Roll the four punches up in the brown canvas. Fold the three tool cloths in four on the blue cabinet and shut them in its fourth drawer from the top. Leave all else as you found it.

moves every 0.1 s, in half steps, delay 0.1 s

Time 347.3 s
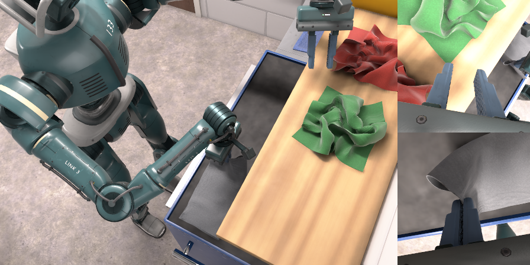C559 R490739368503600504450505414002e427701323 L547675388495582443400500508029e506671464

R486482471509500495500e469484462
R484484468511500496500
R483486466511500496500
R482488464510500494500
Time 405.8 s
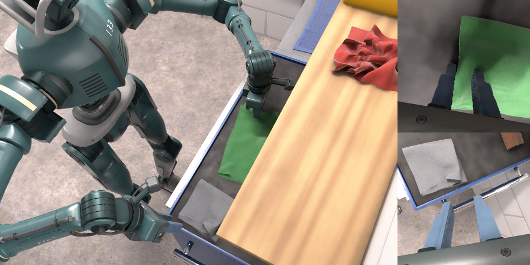C559 R461711315550586514570470435027e360677296 L515757413499600495464495407018e496714488

L497510495501500502494
hold
L498510497500500500495
L497510495
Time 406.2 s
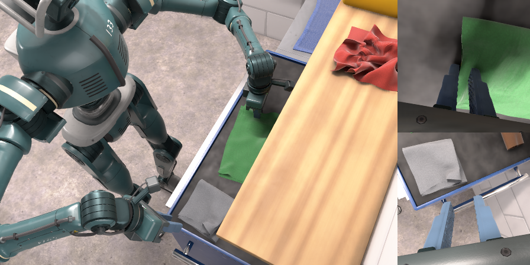C559 R461711315550586514570470435027e360677296 L515757413498600495464495407012e496714487

L497510495500500500494
L496510498501500502494
L496512498
L497510495
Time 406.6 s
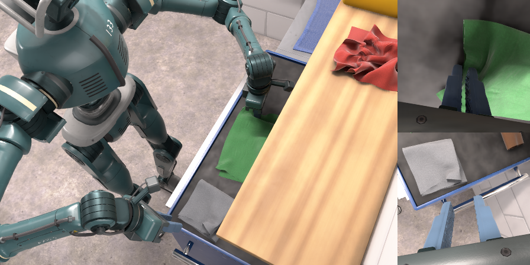C559 R461711315550586514570470435027e360677296 L515756412499600495465495407007e496714486

hold
L496510498
hold
hold
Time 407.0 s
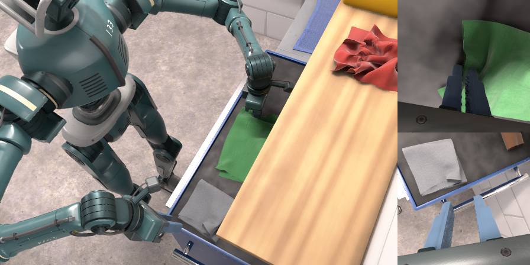C559 R461711315550586514570470435027e360677296 L515756411499600495465495407006e497714486

L500508500
L500504500
hold
L499504498501500502490
L499502498503500501500
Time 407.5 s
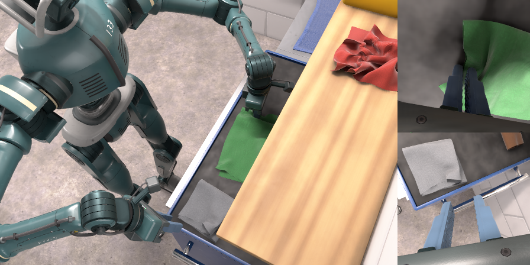C559 R461711315550586514570470435027e360677296 L515756412498600495464495407005e497714486

L499500498
L499496498504500500500
L499492498
L499486498
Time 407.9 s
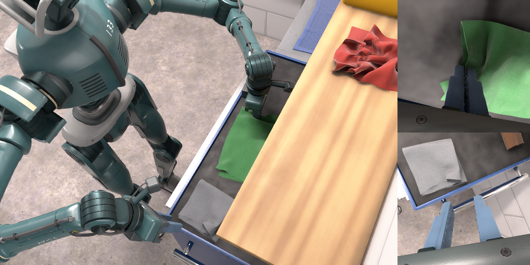C559 R461711315550586514570470435027e360677296 L514754411499600497464497407002e497713484

L498480497502500499500
L498478497
L498484497502500499500e509482495
L499492498
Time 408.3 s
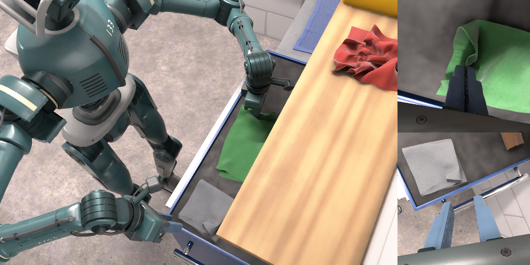C559 R461711315550586514570470435027e360677296 L514750410499600498464498407002e499711483

hold
hold
L501506502500502500500
L502512503
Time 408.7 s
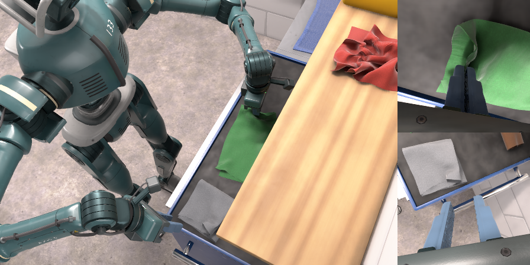C559 R461711315550586514570470435027e360677296 L514750410499600499464498407002e499710483

L502518503502504499500
L502520503502506499500
L501518502502506499500
L501514502502506499510
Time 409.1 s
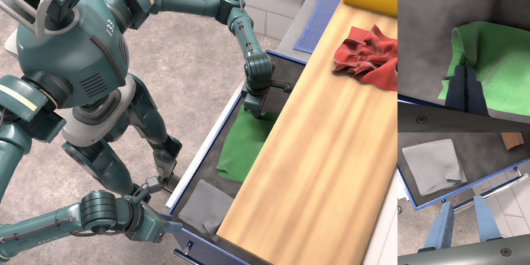C559 R461711315550586514570470435027e360677296 L514754411500600500460500408002e498711484

L501510502500506500505
L500506500500504500503
L497502499
L496502498500500500508
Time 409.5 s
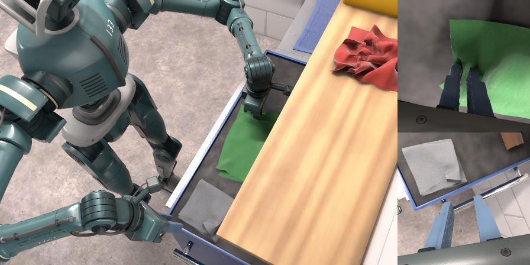C559 R461711315550586514570470435027e360677296 L514756411500600500458500409011e498712484

L498502497
L498500497500500500508
L498500497
L498500497500500500506
